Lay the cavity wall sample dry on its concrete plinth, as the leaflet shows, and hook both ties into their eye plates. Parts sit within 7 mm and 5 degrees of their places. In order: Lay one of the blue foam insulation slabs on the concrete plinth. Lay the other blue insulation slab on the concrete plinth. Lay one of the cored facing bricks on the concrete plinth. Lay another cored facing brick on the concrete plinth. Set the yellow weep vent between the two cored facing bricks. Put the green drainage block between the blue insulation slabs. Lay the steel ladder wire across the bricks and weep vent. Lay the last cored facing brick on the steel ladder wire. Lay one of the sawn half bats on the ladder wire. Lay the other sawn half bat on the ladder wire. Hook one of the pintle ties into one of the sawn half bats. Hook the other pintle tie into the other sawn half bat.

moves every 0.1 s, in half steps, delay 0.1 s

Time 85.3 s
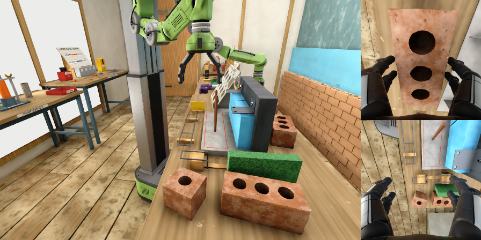C524 R518530410500600500599500483121t518432646i518568647m482568647r482432647e475489470 L630592552501600500400501503104t518559646i518440647m482440647r482560647e558502566

Li500512500m500512500r500488500
Lt500502500i500505500m500505500r500495500
Lt500507500i500502500m500502500r500498500
Lt500496501i500515500m500515500r500484500
Lt500483500i500530497m500530497r500469497
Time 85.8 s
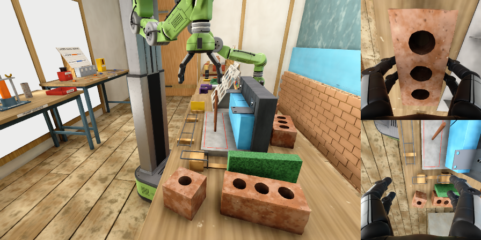C524 R518530410500600500599500483121t518432646i518568647m482568647r482432647e475489470 L630592552501600500400501503090t518555646i518449646m482449646r482552646e558502566

Lt500475500i500539494m500539494r500459494
Lt500478499
L496490502
L497476500
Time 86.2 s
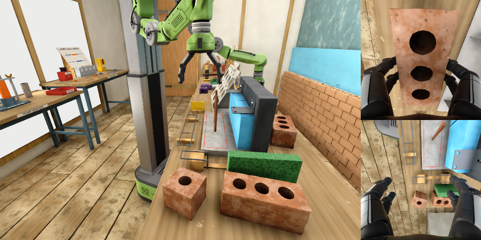C524 R518530410500600500599500483121t518432646i518568647m482568647r482432647e475489470 L630592552501600500400501503084t518552647i518452647m482452647r482551646e558502566

L500454500500504500500t500480499i500537494m500537494r500461494
L506428500500512497500i500535494m500535494r500462494
L514404497500520497500t500481500i500534495r500463495
L514382497500528497500t500482499i500533495m500533495r500464495
